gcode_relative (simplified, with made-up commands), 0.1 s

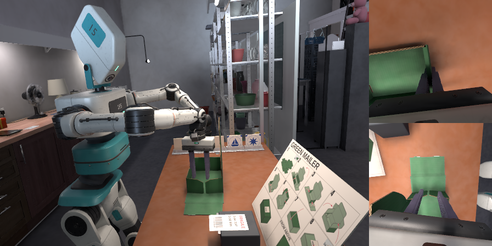R 492 -88 102, 0 0 -100, -97 22 0, 48. L 515 169 17, 1 0 -100, 4 100 0, 9. Base. Camera 550 -1011 552, -11 97 -23, 99 10 -8

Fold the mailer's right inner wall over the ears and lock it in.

T1 G91 G1 X-2.1 Y-9.9 Z-1.1 A0.0 B0.0 C-4.4 S17.6
T2 G91 G1 X0.0 Y0.0 Z0.0 A0.0 B0.0 C0.0 S0.0
